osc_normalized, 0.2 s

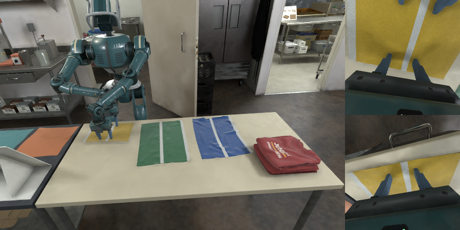R 423 4 815, 15 0 -99, 0 100 0, 59. L 547 -3 815, -14 0 -99, 1 100 0, 57. Base. Camera 1471 401 1524, -85 0 -53, 3 100 -5

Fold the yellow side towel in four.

[0.000, 0.000, 0.000, 0.000, 0.000, 0.000, -0.08, 0.005, 0.004, 0.005, -0.008, 0.007, -0.001, -0.08, 0.000, 0.000, 0.000]
